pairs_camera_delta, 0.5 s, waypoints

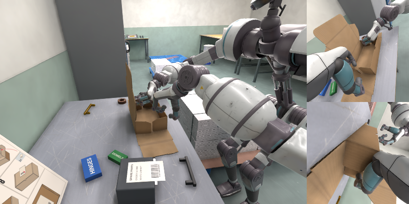R -117 2 981, -92 39 -7, 25 43 -87, 0, tips 24 46 133, 28 64 136, 9 56 79. L 47 61 741, -5 87 49, 80 32 -50, 29, tips 24 -24 133, 24 -92 135, 9 -55 93. Base. Camera 496, -2 -90 -44

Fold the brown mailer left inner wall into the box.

R: position x=+0 y=+4 z=+2 rotation rx=-0.4 ry=-0.7 rz=+1.6 grip=+1 thumb thumb_x=+2 thumb_y=+17 thumb_z=-10 index index_x=+4 index_y=-17 index_z=-12 middle middle_x=+0 middle_y=+0 middle_z=+0 | L: position x=-13 y=+49 z=-55 rotation rx=+1.8 ry=+17.7 rz=+11.0 grip=+1 thumb thumb_x=+0 thumb_y=+1 thumb_z=+0 index index_x=+0 index_y=+0 index_z=+0 middle middle_x=+0 middle_y=+0 middle_z=+0 | base forward=+0 left=+0 turn_left=+0.0
